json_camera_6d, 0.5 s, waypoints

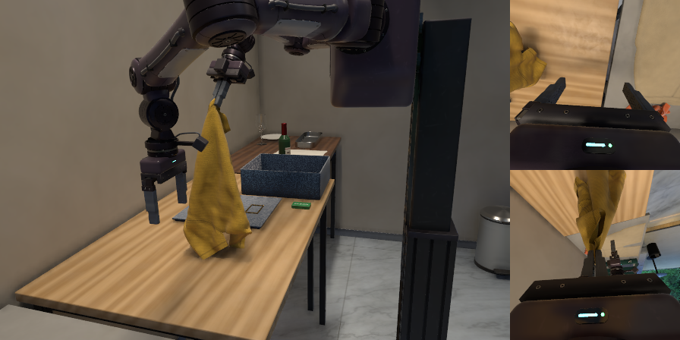R -108 -190 1080, -32 92 -21, 83 17 -53, 2. L -189 83 847, 4 96 27, -31 27 -91, 110. Base. Camera 1333, -4 -96 -27
{"right": {"position": [-0.108, -0.190, 1.080], "rotation": [0.454, 0.342, 0.823, 0.831, 0.170, -0.529], "gripper": 0.002}, "left": {"position": [-0.189, 0.083, 0.847], "rotation": [0.951, 0.046, -0.306, -0.307, 0.273, -0.912], "gripper": 0.110}, "base": [0.000, 0.000, 0.000]}

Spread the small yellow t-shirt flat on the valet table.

{"right": {"position": [-0.108, -0.190, 1.080], "rotation": [0.453, 0.342, 0.823, 0.832, 0.170, -0.529], "gripper": 0.000}, "left": {"position": [-0.189, 0.083, 0.847], "rotation": [0.951, 0.046, -0.306, -0.306, 0.272, -0.912], "gripper": 0.110}, "base": [0.000, 0.000, 0.000]}
